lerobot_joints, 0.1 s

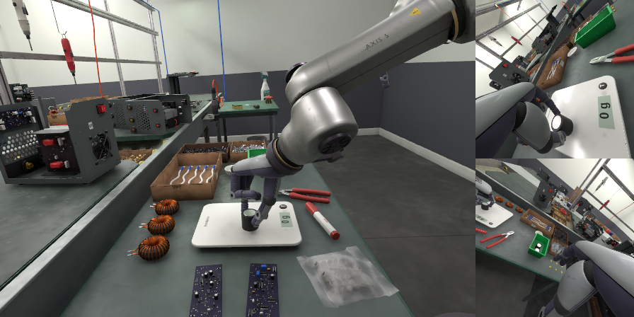R joints -34 28 109 -59 28 59, 532 0 265, 0 0 -100, 95 31 0, 106, tips 16 -12 136, 28 115 137, 6 116 138, -18 116 134. L joints 29 50 59 29 29 -83, 645 537 61, 21 14 -97, -92 36 -15, 8, tips 17 -29 137, 25 -75 138, 6 -31 79, -11 -28 71. Camera 394 938 339, 53 -79 -32, -84 -54 -6
{"right_j1.pos": -33.5, "right_j2.pos": 28.4, "right_j3.pos": 109.1, "right_j4.pos": -59.0, "right_j5.pos": 27.6, "right_j6.pos": 59.1, "right_grip.pos": 100, "right_thumb_x.pos": 16.4, "right_thumb_y.pos": -12.1, "right_thumb_z.pos": 135.7, "right_index_x.pos": 28.4, "right_index_y.pos": 114.7, "right_index_z.pos": 137.3, "right_middle_x.pos": 5.5, "right_middle_y.pos": 115.7, "right_middle_z.pos": 137.9, "right_ring_x.pos": -17.6, "right_ring_y.pos": 115.8, "right_ring_z.pos": 133.9, "left_j1.pos": 29.2, "left_j2.pos": 49.8, "left_j3.pos": 58.8, "left_j4.pos": 29.1, "left_j5.pos": 29.1, "left_j6.pos": -82.8, "left_grip.pos": 7, "left_thumb_x.pos": 16.6, "left_thumb_y.pos": -29.4, "left_thumb_z.pos": 136.7, "left_index_x.pos": 24.6, "left_index_y.pos": -75.5, "left_index_z.pos": 137.8, "left_middle_x.pos": 5.5, "left_middle_y.pos": -31.4, "left_middle_z.pos": 79.0, "left_ring_x.pos": -11.0, "left_ring_y.pos": -27.6, "left_ring_z.pos": 70.9}

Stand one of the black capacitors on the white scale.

{"right_j1.pos": -33.5, "right_j2.pos": 28.4, "right_j3.pos": 109.1, "right_j4.pos": -59.0, "right_j5.pos": 27.6, "right_j6.pos": 59.1, "right_grip.pos": 100, "right_thumb_x.pos": 16.4, "right_thumb_y.pos": -12.1, "right_thumb_z.pos": 135.7, "right_index_x.pos": 28.4, "right_index_y.pos": 114.7, "right_index_z.pos": 137.3, "right_middle_x.pos": 5.5, "right_middle_y.pos": 115.7, "right_middle_z.pos": 137.9, "right_ring_x.pos": -17.6, "right_ring_y.pos": 115.8, "right_ring_z.pos": 133.9, "left_j1.pos": 29.8, "left_j2.pos": 50.5, "left_j3.pos": 58.5, "left_j4.pos": 30.2, "left_j5.pos": 29.0, "left_j6.pos": -84.2, "left_grip.pos": 0, "left_thumb_x.pos": 18.1, "left_thumb_y.pos": -39.0, "left_thumb_z.pos": 134.6, "left_index_x.pos": 23.7, "left_index_y.pos": -66.5, "left_index_z.pos": 135.6, "left_middle_x.pos": 5.5, "left_middle_y.pos": -31.4, "left_middle_z.pos": 78.8, "left_ring_x.pos": -10.9, "left_ring_y.pos": -27.2, "left_ring_z.pos": 71.5}
